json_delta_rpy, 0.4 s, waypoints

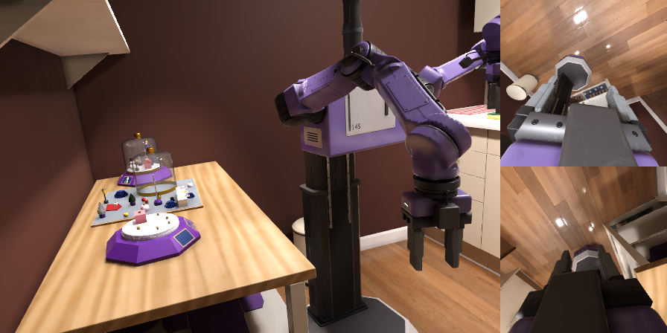R 629 -301 118, 0 0 -100, -40 -92 0, 51. L 360 252 303, 0 0 -100, 71 -71 0, 94. Base. Camera 1035 -784 459, -90 35 -24, 39 92 -10

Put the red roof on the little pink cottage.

{"right": {"position": {"x": -0.4, "y": -1.8, "z": -0.2}, "rotation": {"roll": 0.1, "pitch": 0.0, "yaw": 0.0}}, "left": {"position": {"x": 0.9, "y": -1.2, "z": -0.1}, "rotation": {"roll": 0.1, "pitch": 0.0, "yaw": 0.0}}, "base": {"forward": -34.1, "left": -0.1, "turn_left": 0.2}}
